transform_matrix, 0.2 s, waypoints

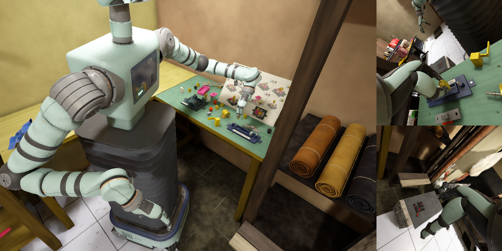R 242 -320 66, 0 0 -100, 100 0 0, 81, tips 13 -10 103, 18 89 104, 3 90 105. L 437 308 92, 0 0 -100, 14 99 0, 8, tips 14 -25 104, 14 -53 105, 5 -38 53. Base. Camera 439 -581 725, -23 73 -64, 95 30 0
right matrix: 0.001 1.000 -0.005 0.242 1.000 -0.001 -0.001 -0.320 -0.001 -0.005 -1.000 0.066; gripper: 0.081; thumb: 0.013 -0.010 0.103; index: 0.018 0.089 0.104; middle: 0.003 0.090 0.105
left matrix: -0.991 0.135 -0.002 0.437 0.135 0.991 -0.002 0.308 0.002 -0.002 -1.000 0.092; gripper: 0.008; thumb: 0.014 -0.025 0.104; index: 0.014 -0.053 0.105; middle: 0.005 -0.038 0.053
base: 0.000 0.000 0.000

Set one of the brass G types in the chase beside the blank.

right matrix: 0.000 1.000 -0.004 0.242 1.000 0.000 0.000 -0.321 0.000 -0.004 -1.000 0.065
left matrix: -0.960 0.281 0.001 0.476 0.281 0.960 -0.001 0.282 -0.001 -0.001 -1.000 0.086; gripper: 0.000; thumb: 0.015 -0.039 0.100; index: 0.016 -0.038 0.100; middle: 0.005 -0.037 0.053
